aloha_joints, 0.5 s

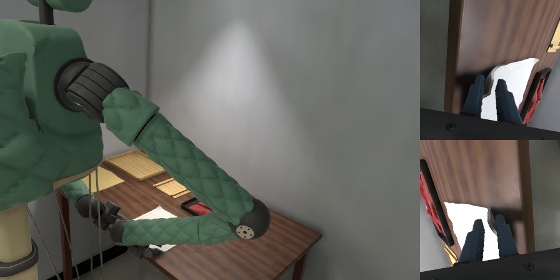R joints 42 47 -124 125 -29 -89 25, 347 -198 35, 74 -4 -67, -67 -5 -74, 18. L joints 22 35 -100 121 -32 -92 8, 346 43 34, 74 3 -67, 67 -3 74, 18. Torso joints 936. Base. Camera -443 -1088 957, 71 60 -35, 67 -74 9
[0.379, 0.617, -1.751, 2.105, -0.553, -1.604, 0.148, 0.16, 0.727, 0.821, -2.173, 2.185, -0.512, -1.561, 0.436, 0.16, 0.936, 0.000, 0.000, 0.000]

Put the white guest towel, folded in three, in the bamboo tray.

[0.377, 0.624, -1.762, 2.160, -0.529, -1.642, 0.133, 0.21, 0.682, 0.858, -2.126, 2.243, -0.506, -1.567, 0.377, 0.23, 0.936, 0.000, 0.000, 0.000]
